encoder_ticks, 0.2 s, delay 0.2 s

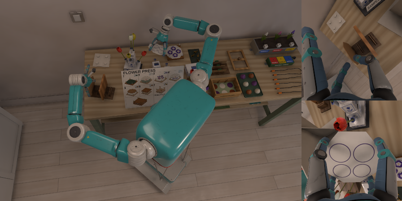R joints 77 91 -75 97 126 -78 130, 431 -394 243, -1 41 -91, -37 -85 -38, 126, tips 0 -72 123, 72 0 123, 0 73 123, -72 0 123. L joints 77 39 -56 75 -94 70 -93, 608 98 227, 28 -44 -85, -79 -62 6, 15, tips 0 14 123, 96 0 108, 0 -14 123, -96 0 108. Torso joints 511. Base. Camera -118 429 1390, 26 -37 -89, -77 -64 4
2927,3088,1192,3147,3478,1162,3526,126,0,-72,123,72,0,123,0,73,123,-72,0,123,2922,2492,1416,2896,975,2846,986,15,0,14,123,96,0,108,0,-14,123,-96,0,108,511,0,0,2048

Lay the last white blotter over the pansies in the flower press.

2861,3103,1154,3075,3378,1170,3498,116,0,-67,125,60,-1,127,1,65,125,-61,-1,127,2915,2469,1408,2794,991,2844,825,15,0,13,123,96,0,109,0,-14,123,-96,0,109,511,0,0,2048
